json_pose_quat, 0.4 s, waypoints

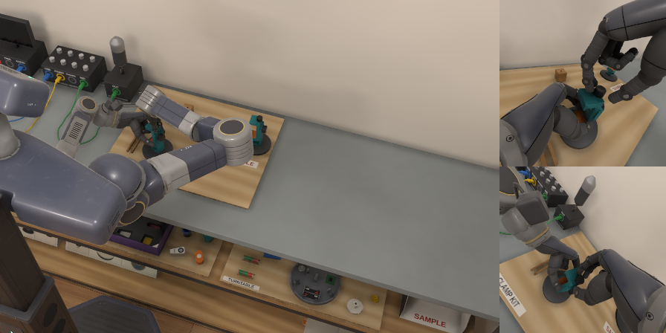R 534 -67 961, -1 -1 -100, 93 38 -1, 24, tips 15 27 124, 24 66 125, 6 67 125, -10 40 66, -21 39 60. L 539 -58 881, -25 -75 -61, -95 32 0, 28, tips 16 -26 124, 24 -68 125, 6 -70 125, -10 -43 56, -22 -42 50. Base. Camera -529 -680 2255, 60 17 -78, 31 -95 3
{"right": {"position": [0.534, -0.067, 0.961], "rotation": [0.001, -0.558, -0.830, 0.005], "gripper": 0.024, "thumb": [0.015, 0.027, 0.124], "index": [0.024, 0.066, 0.125], "middle": [0.006, 0.067, 0.125], "ring": [-0.010, 0.040, 0.066], "little": [-0.021, 0.039, 0.060]}, "left": {"position": [0.539, -0.058, 0.881], "rotation": [0.358, 0.524, -0.729, 0.256], "gripper": 0.028, "thumb": [0.016, -0.026, 0.124], "index": [0.024, -0.068, 0.125], "middle": [0.006, -0.070, 0.125], "ring": [-0.010, -0.043, 0.056], "little": [-0.022, -0.042, 0.050]}, "base": [0.000, 0.000, 0.000]}

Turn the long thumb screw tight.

{"right": {"position": [0.537, -0.067, 0.962], "rotation": [0.000, -0.314, -0.949, 0.001]}, "left": {"position": [0.539, -0.057, 0.880], "rotation": [0.358, 0.525, -0.729, 0.255], "gripper": 0.013, "thumb": [0.015, -0.046, 0.118], "index": [0.023, -0.057, 0.122], "middle": [0.006, -0.060, 0.121], "ring": [-0.010, -0.044, 0.055], "little": [-0.021, -0.041, 0.051]}}
